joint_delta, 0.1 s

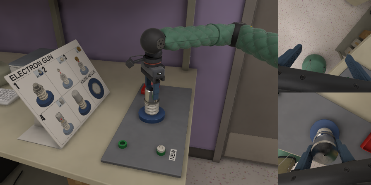R joints -42 86 48 126 91 -97 15, 526 -551 122, 0 0 -100, 30 -95 0, 55. L joints 90 13 -63 70 80 -115 55, 903 -24 314, 0 0 -100, 0 -100 0, 110. Torso joints 500. Camera 647 201 557, -8 -87 -49, -99 10 -2

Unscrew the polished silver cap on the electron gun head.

R514498487500500498209490
